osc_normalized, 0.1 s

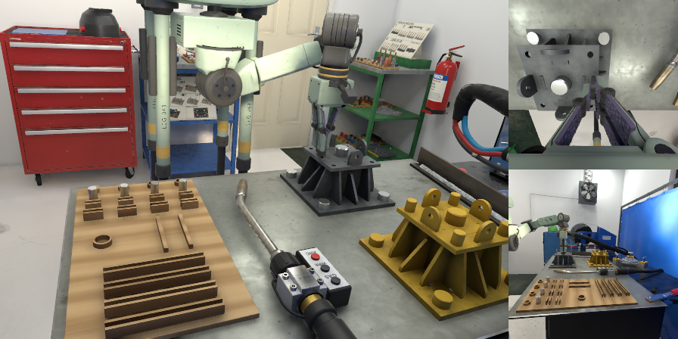R 551 160 145, 0 0 -100, -1 -100 0, 5. Base. Camera 1265 -314 432, -84 36 -40, 36 93 8

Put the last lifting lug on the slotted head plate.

[0.005, -0.003, -0.011, 0.000, 0.000, 0.000, 1.00, 0.000, 0.000, 0.000]
